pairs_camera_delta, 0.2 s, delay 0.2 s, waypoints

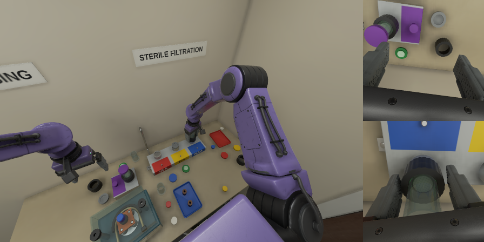R 67 102 784, -1 73 69, -76 45 -48, 64. L -349 197 465, 0 73 69, -90 30 -31, 94. Base. Camera 695, 0 -73 -69

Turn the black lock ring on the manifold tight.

R: position x=+0 y=+0 z=+0 rotation rx=+0.2 ry=-43.7 rz=-41.4 | L: position x=+1 y=+0 z=+0 | base forward=+0 left=+0 turn_left=+0.0
